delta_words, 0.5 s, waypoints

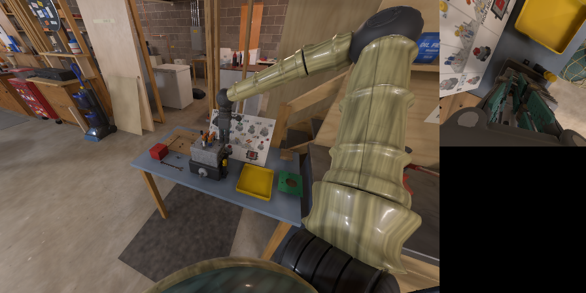R 26 469 663, 0 100 0, -19 0 -98, 12. Base. Head -32 38. Camera 684, 0 62 79, 100 0 0

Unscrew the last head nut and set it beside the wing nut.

R left 4 up 3 away 15 ccw 57 close 3 B500500500 E501500
